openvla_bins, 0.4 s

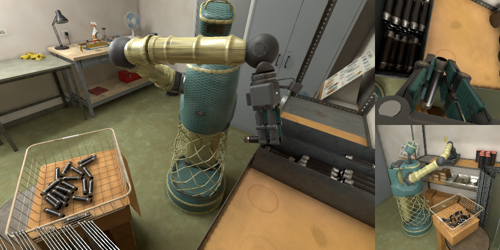R 233 31 520, 18 97 16, -64 24 -73, 21. Base. Camera 1587, 6 -81 -58

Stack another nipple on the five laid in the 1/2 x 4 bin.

137 130 132 143 125 129 0 128 128 128
